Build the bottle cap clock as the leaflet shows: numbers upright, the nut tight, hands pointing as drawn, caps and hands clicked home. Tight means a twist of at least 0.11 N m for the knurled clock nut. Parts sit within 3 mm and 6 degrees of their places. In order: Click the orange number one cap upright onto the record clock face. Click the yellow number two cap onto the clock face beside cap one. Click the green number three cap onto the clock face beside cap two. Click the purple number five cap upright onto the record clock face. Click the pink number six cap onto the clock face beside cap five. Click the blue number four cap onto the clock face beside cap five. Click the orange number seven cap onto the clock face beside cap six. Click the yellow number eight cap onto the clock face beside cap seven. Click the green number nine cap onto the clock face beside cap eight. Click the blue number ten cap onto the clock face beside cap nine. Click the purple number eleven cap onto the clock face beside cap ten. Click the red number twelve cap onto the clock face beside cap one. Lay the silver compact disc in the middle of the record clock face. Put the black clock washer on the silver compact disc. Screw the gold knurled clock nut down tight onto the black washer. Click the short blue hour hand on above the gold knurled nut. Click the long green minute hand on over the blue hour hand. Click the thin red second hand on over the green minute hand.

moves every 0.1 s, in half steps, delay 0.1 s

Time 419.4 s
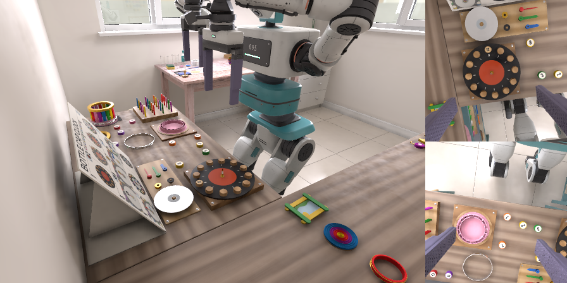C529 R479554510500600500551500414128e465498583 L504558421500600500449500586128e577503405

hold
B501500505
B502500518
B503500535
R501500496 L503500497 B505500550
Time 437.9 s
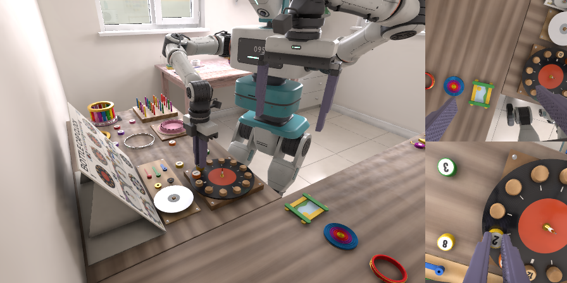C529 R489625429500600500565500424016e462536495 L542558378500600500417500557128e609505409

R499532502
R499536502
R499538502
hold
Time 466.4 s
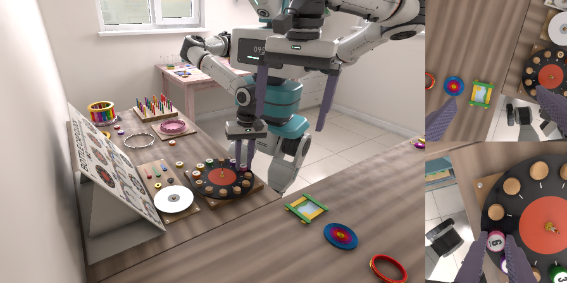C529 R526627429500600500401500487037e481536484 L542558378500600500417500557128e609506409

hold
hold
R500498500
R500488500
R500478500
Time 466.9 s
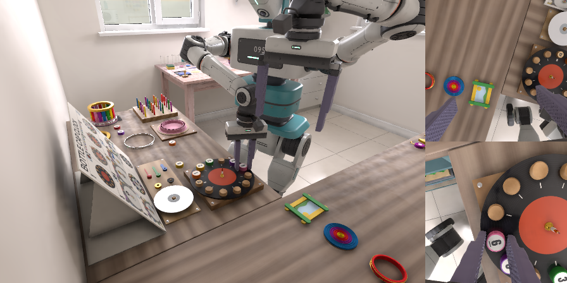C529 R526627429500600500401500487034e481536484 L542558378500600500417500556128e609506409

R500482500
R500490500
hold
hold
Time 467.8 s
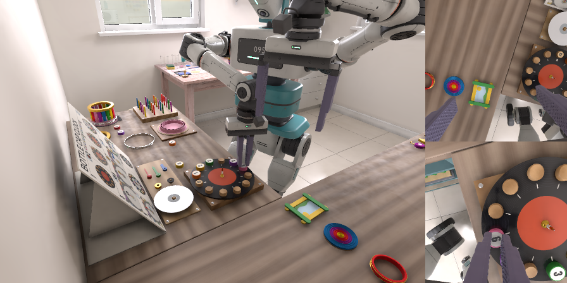C529 R526624429500600500401500487016e480534484 L542558378500600500417500557128e609506409

R500506500
R500512500
R500520500
R500524500
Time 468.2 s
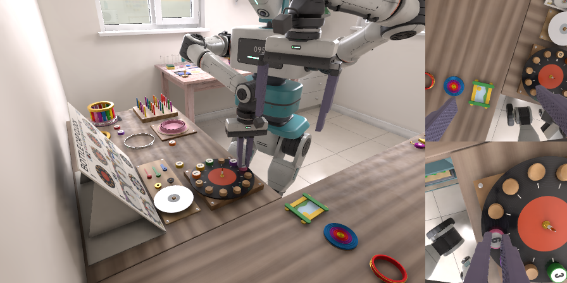C529 R526625429500600500401500487016e481535484 L542558378500600500418500557128e608505409

R500532500
R500536500
R500536500
hold
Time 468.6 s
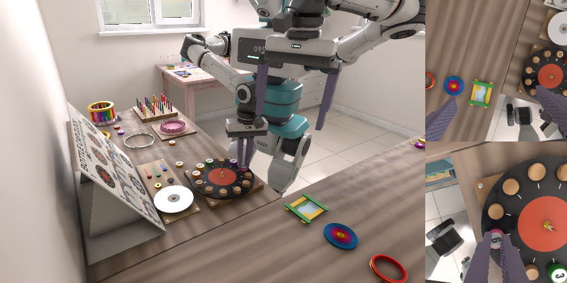C529 R526625429500600500401500487016e481535484 L542558379500600500418500557128e609505409

R500538500500500500500
hold
hold
R500522500
R500506500
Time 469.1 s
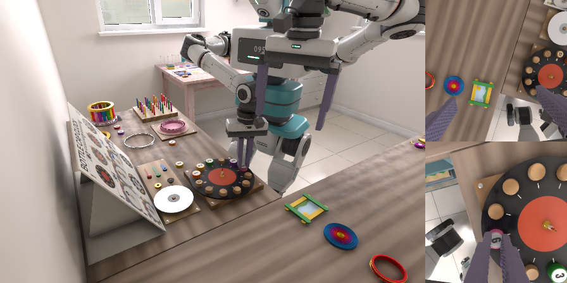C529 R526625429500600500401500487016e481535484 L542558379500600500417500556128e609506409

R500488500
R500468500
R500454500
R500456500
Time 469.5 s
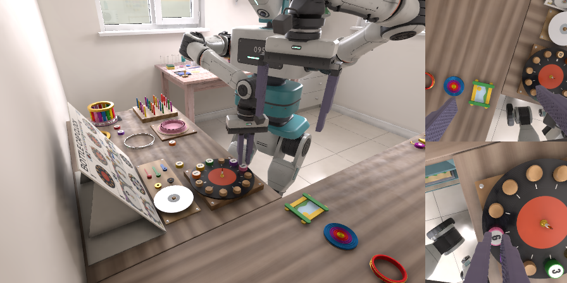C529 R527619429500600500401500487016e480532485 L542558378500600500417500556128e609506409

R500474500
hold
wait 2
B503500505
R500500500 B512500519
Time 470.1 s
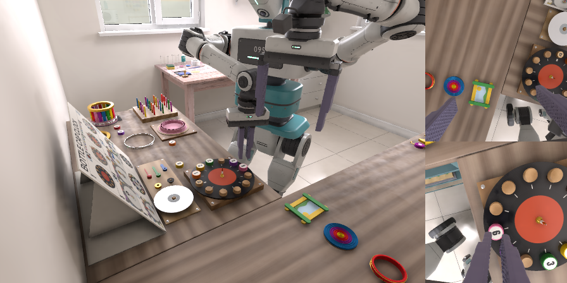C529 R527616429500600500401500487016e480530484 L542558378500600500417500556128e609506409

L501502498 B522501537
R501502496 L501504496 B529501549
B530501550
L502500501 B525501540
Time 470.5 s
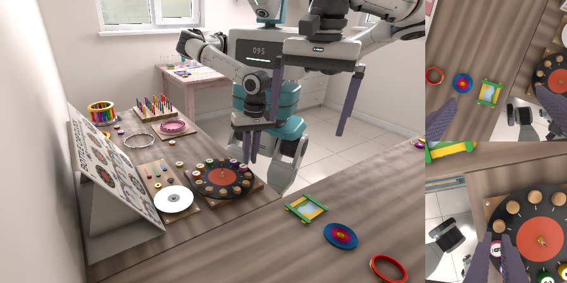C529 R533616417500600500403500475016e480530464 L554558368500600500411500546128e617506407

B514501522
R499500502 L499498502
L497498503
R497500501
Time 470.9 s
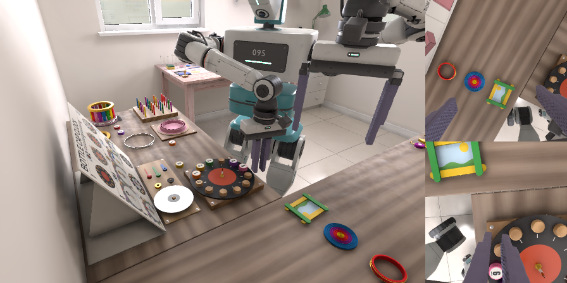C529 R536616411500600500405500470016e480530458 L560558363500600500409500541128e620506406

hold
hold
hold
hold
L500500500
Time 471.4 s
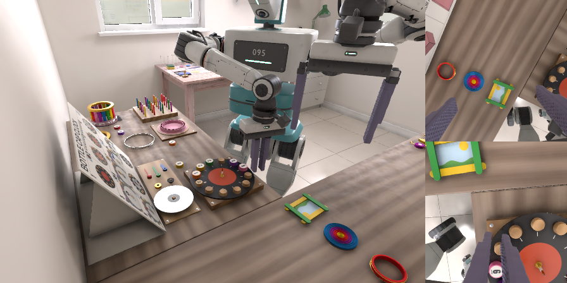C529 R535616411500600500405500470016e480530458 L559558364500600500409500541128e620506406

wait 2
R500490500500498500500
R497472501500494500503
R480448507500486500500
R456426515500478500505
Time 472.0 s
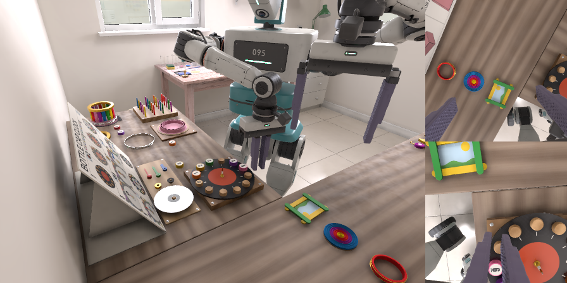C529 R535612411500600500406500466016e478527459 L559558364500600500409500541128e620506406

R427426523500474500500
R404442532500472500500
R391464537502470501500
R384480539502470501504
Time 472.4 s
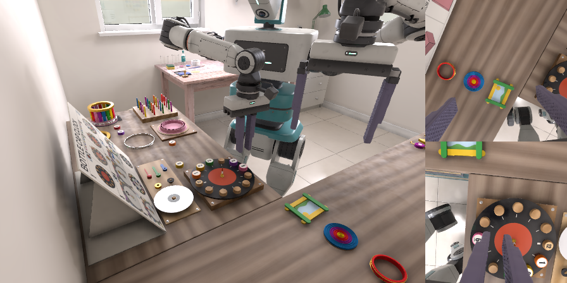C529 R518597417500600499414499448021e460520469 L559558364500600500409500541128e620506406

R382492540502470501500
R380498539502470501500
R380502539502470501500
R381502542502470501504e436508578
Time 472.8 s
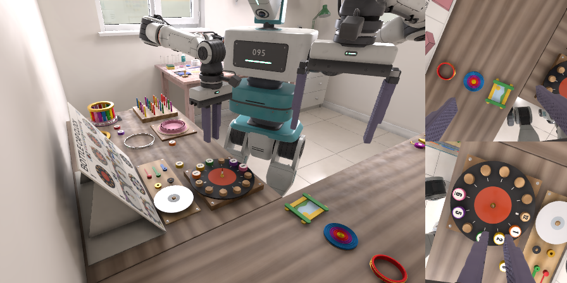C529 R491596425500600499429500430025e441522486 L559558364500600500409500541128e620506406

R382502540502470501500e444508579
R382500540502470501500e453508578
R382500540501470503500e460512577
R382500540501470503504
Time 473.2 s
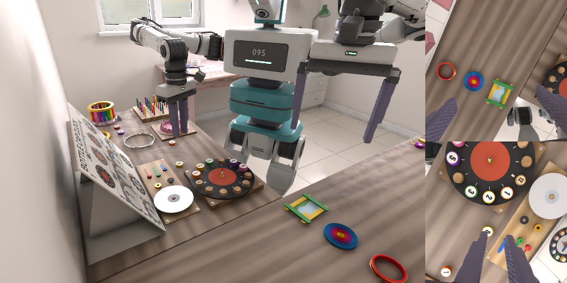C529 R465596435501600500446500416029e430524504 L559558364500600500409500541128e620506406

R382500540502470501500
R380500539502470501500
R380500539499470502500
R382500540499470502504
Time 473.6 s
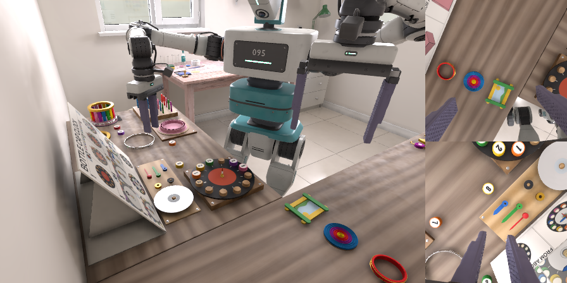C529 R439596443501600500467500406033e424528519 L559558364500600500409500541128e620506406

R382500540501470503500e492508542
R382500540502468501500e495506535
R381500538500468500500e497504525
R381502538499470502504
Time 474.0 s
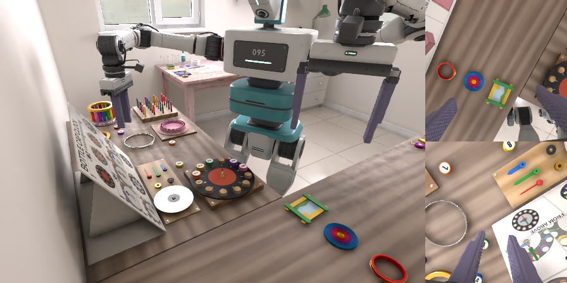C529 R416596451501600500486500401037e423530526 L559558364500600500409500541128e620506406

R382510538499470502500
R384522539501470503500
R392542536501470503500
R405564530499468502503
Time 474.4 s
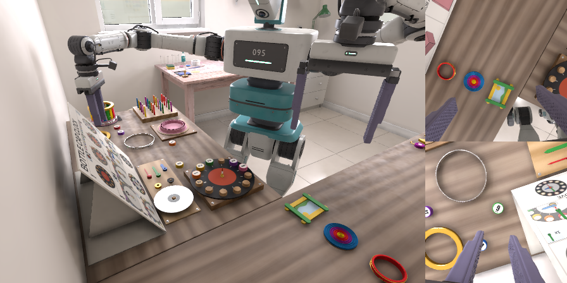C529 R390598460501600500509500400041e423532528 L559558364500600500409500541128e620506406

R433588519499472504500
R465604508500480504500
R487592501501488503500
R496564499499494502500
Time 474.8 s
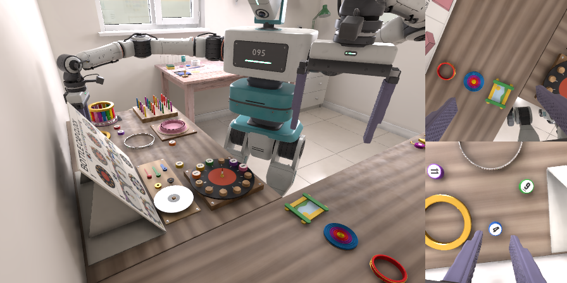C529 R376616465501600500528500404044e422540523 L559558364500600500409500541128e620506406

R499534497
R501514498
hold
hold
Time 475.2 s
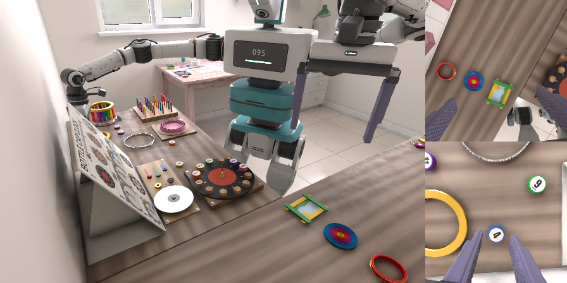C529 R375625465500600500530500405044e423544521 L559558364500600500409500541128e620506406

R500502500
R500516500
R500530500
R500538500
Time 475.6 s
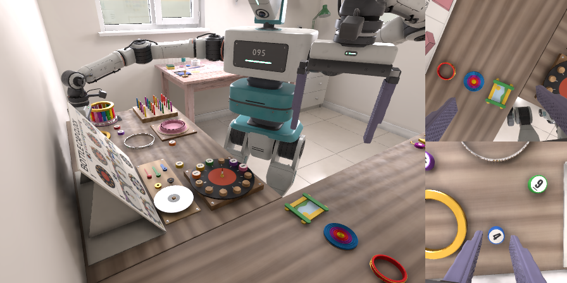C529 R375629465500600500530500405044e423545521 L559558364500600500409500541128e620506406

R501536498
R500522500
hold
hold
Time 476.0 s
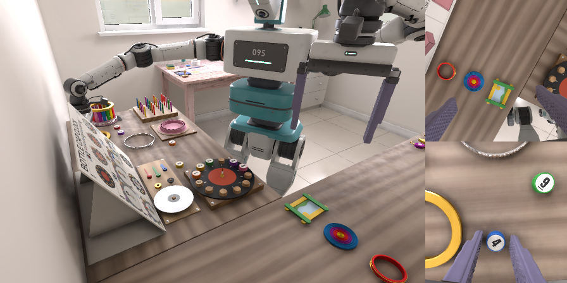C529 R375634465500600500530500405044e423547520 L559558364500600500409500541128e620506406

R500498500500500500474
hold
R500500500
hold
hold
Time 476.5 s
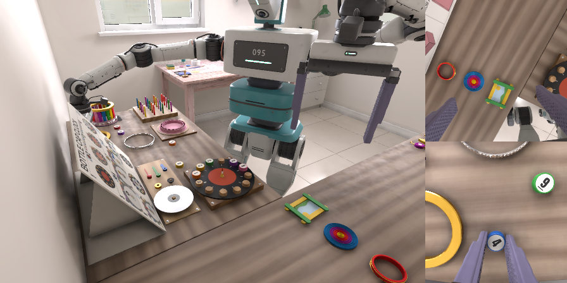C529 R375634465500600500530500405028e423547520 L559558364500600500409500541128e620506406

hold
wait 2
R500484500
R503460499500502500500
R511428498500516500500e495462519
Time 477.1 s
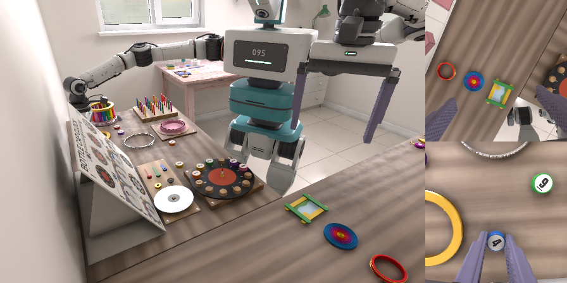C529 R375630465500600500530500405028e423546521 L559558364500600500409500541128e620506406

R526408495500530500500e498450527
R558412488500540500500
R592432484501548498500
R610458480501552498500
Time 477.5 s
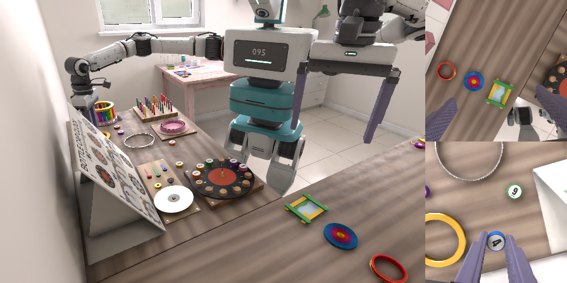C529 R387612463499600500501500400028e422536529 L559558364500600500409500541128e620505406

R620478478501552498500
R625492475499552497500
R625498475499552497500
R625502475500552496500e501490485
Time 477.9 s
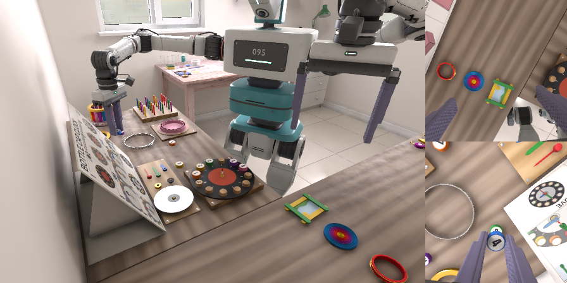C529 R414608458499600500463499407028e422535532 L559558364500600500409500541128e620505406

R626502474500552496500
R626502474501552498500
R627502476501552498500
R625502477501552498500
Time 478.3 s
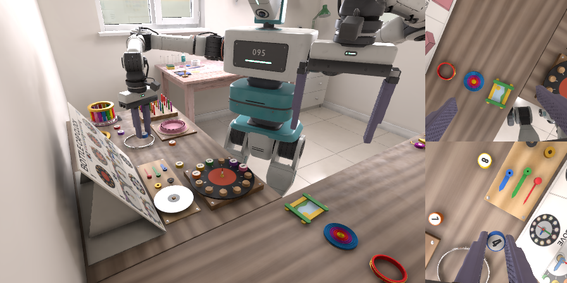C529 R441609452499600500430500428028e423533524 L559558364500600500409500541128e620506406

R623500475499552497500e512488436
R625500475498552499500e517484429
R625500477500552500500e525484418
R623500475499552497500e534486412
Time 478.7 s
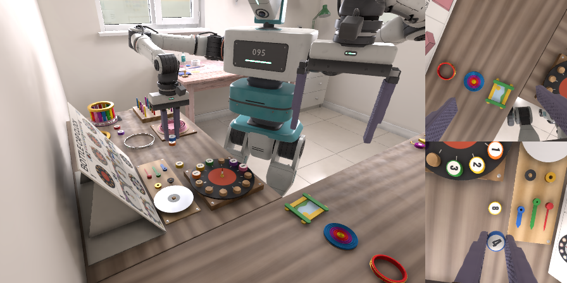C529 R465609448499600500410499455028e425530513 L559558364500600500409500541128e620505406

R623500475499552497500
R623506477499552497500
R620518478501552498500
R604538480500550500500
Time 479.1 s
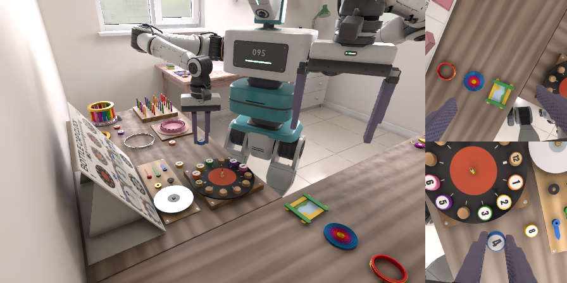C529 R495611442500600501400500497028e438528487 L559558364500600500409500541128e620506406

R584556483498546499500
R551556490499534497500
R519542496498522499500
R503522499498510499500e507504494
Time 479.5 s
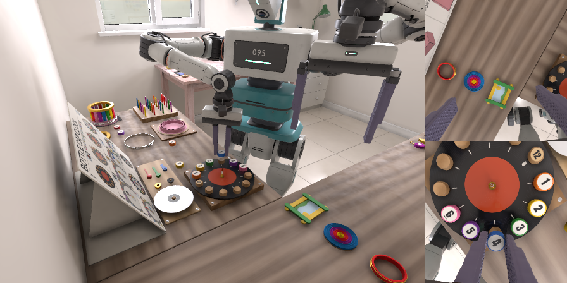C529 R507621439500600501402500522028e445533477 L559558364500600500409500541128e620506406

Re500498500
hold
hold
R500510500
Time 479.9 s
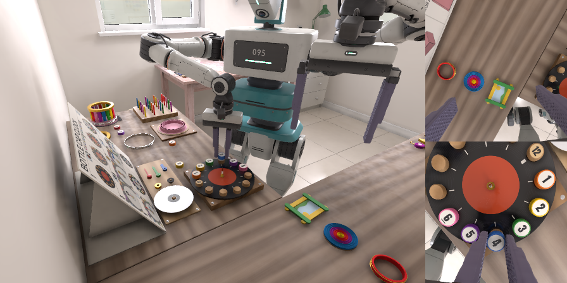C529 R507622440500600500403500524028e446534477 L559558364500600500409500541128e620506406

R499518502
R497522501
R498520499500500500510
R500514500500500500506
